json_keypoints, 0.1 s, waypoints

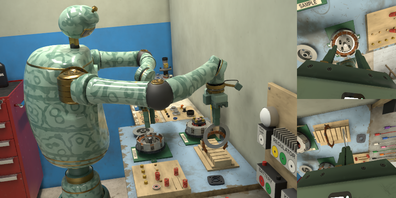R 567 -239 1039, 1 0 -100, 7 -100 0, 1. L 338 -36 982, 2 -15 -99, -46 -88 13, 58. Base. Camera 186 -1340 1519, 11 94 -31, 99 -14 -7
{"right": {"points": [565.9, -239.6, 1159.2, 566.4, -228.4, 1039.3, 567.9, -249.7, 1039.2]}, "left": {"points": [336.6, -18.4, 1101.0, 320.5, -70.5, 987.3, 356.3, -2.4, 977.5]}, "base": [0.0, 0.0, 0.000]}

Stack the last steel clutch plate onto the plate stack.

{"right": {"points": [524.3, -238.6, 1187.4, 523.1, -228.0, 1067.5, 528.6, -247.5, 1067.4]}, "left": {"points": [352.5, 39.4, 1143.7, 332.6, -42.8, 1052.5, 374.3, 1.1, 1027.4]}, "base": [-0.3, 0.0, 0.001]}
